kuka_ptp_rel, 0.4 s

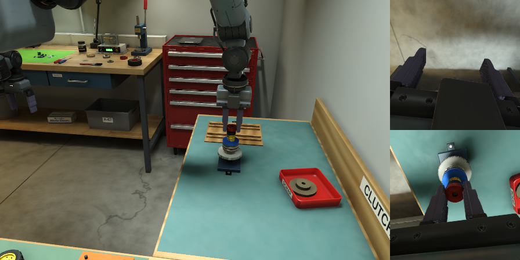R joints 23 117 -76 111 -35 8 -98, 164 -633 134, 0 0 -100, 17 -99 0, 29. L joints -28 -3 8 128 3 -100 -11, 268 286 33, 0 0 -100, 0 -100 0, 94. Torso joints 619. Base. Camera -609 -759 522, 85 27 -46, 30 -95 0

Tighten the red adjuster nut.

R: PTP_REL {A1 5.60, A2 -0.68, A3 -2.57, A4 -0.37, A5 -3.51, A6 -0.90, A7 42.25}
R: GRIP(0.6)
L: PTP_REL {A1 -0.05, A2 0.00, A3 -0.04, A4 0.02, A5 0.00, A6 0.02, A7 0.04}
